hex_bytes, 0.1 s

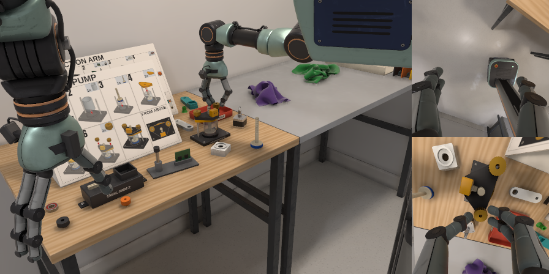R 15 464 1206, 0 100 0, -85 0 52, 26, tips 0 -22 146, 12 21 147, -12 21 147. L -205 320 421, 0 100 0, 45 0 89, 126, tips 0 75 145, 12 -74 147, -12 -74 147. Base. Camera 586, -2 45 90, 100 5 0

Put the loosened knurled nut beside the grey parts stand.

8057FE8087F77F9A80CC4800800800800800800800800800800800800800800800000800800800800800800800800800800800800
